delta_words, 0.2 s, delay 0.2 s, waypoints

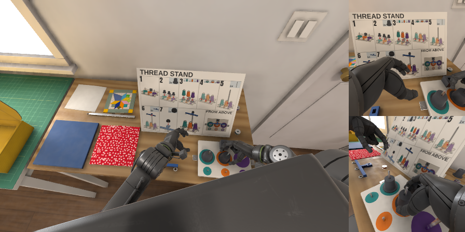R 216 651 196, -50 84 -21, -38 0 92, 47, tips 13 9 104, 19 68 105, 6 71 105, -8 34 53, -18 32 49. L 45 582 230, 63 77 9, 14 0 -99, 48, tips 13 -9 105, 20 -70 106, 5 -70 105, -8 -34 56, -18 -33 50. Base. Head -15 59. Camera 704, 0 86 51, 100 0 0

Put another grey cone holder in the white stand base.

R right 22 up 36 away 18 tipaway 0 open 4t500500500i501501500m498506501r500500503l500500500 L away 1 tipaway 0 open 1t500501500i500499500m500500500r500500500l500500499 B500500500
